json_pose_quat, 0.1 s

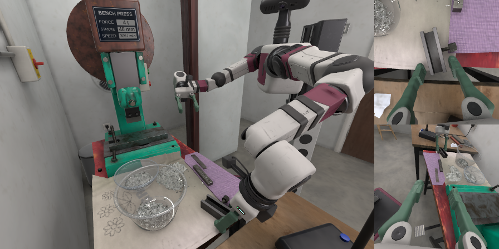R 440 212 160, -37 79 -50, 91 42 0, 58. L 263 616 23, 36 -23 -90, -53 -85 0, 52. Camera 291 914 393, 20 -89 -40, -98 -21 -4
{"right": {"position": [0.440, 0.212, 0.160], "rotation": [0.422, -0.465, -0.730, -0.269], "gripper": 0.058}, "left": {"position": [0.263, 0.616, 0.023], "rotation": [0.061, 0.939, -0.267, 0.209], "gripper": 0.052}}

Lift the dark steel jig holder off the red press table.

{"left": {"rotation": [0.061, 0.939, -0.267, 0.210], "gripper": 0.013}}
